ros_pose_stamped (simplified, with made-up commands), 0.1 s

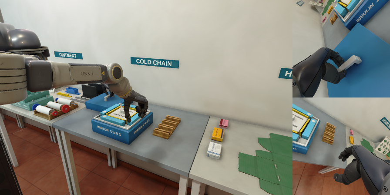R 384 -389 252, 0 0 -100, 100 1 0, 47, tips 15 16 124, 23 78 125, 7 78 125, -10 40 66, -21 39 59. L 651 298 92, 19 8 -98, -35 94 0, 13, tips 15 -34 123, 23 -62 124, 6 -62 124, -10 -42 56, -22 -42 51. Base. Camera -9 -896 589, 62 69 -36, 74 -67 0
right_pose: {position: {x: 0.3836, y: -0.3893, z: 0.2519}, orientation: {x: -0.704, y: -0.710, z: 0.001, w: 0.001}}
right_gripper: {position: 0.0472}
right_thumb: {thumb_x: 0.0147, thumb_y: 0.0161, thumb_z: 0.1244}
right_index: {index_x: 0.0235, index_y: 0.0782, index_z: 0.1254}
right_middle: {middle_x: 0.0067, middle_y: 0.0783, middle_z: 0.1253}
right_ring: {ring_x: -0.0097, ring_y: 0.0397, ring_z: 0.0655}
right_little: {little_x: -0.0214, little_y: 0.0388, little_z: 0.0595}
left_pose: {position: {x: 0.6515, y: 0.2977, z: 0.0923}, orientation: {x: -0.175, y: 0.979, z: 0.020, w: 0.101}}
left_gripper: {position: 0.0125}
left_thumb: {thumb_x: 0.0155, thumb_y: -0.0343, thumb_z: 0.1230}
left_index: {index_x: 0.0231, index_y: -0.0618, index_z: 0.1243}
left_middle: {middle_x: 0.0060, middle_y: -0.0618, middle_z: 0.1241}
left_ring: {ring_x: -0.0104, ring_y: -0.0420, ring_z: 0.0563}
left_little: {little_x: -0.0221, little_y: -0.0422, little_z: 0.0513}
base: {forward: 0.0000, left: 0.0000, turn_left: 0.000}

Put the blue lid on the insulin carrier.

right_pose: {position: {x: 0.3839, y: -0.3891, z: 0.2519}, orientation: {x: -0.704, y: -0.710, z: 0.000, w: 0.000}}
right_gripper: {position: 0.0475}
right_thumb: {thumb_x: 0.0148, thumb_y: 0.0158, thumb_z: 0.1244}
right_index: {index_x: 0.0235, index_y: 0.0784, index_z: 0.1255}
right_middle: {middle_x: 0.0066, middle_y: 0.0784, middle_z: 0.1253}
right_ring: {ring_x: -0.0098, ring_y: 0.0396, ring_z: 0.0655}
right_little: {little_x: -0.0212, little_y: 0.0388, little_z: 0.0595}
left_pose: {position: {x: 0.6521, y: 0.2982, z: 0.1186}, orientation: {x: -0.175, y: 0.979, z: 0.020, w: 0.102}}
left_gripper: {position: 0.0000}
left_thumb: {thumb_x: 0.0182, thumb_y: -0.0564, thumb_z: 0.1139}
left_index: {index_x: 0.0213, index_y: -0.0503, index_z: 0.1203}
left_middle: {middle_x: 0.0055, middle_y: -0.0511, middle_z: 0.1196}
left_ring: {ring_x: -0.0106, ring_y: -0.0422, ring_z: 0.0562}
left_little: {little_x: -0.0217, little_y: -0.0422, little_z: 0.0511}
base: {forward: 0.0001, left: 0.0000, turn_left: 0.000}
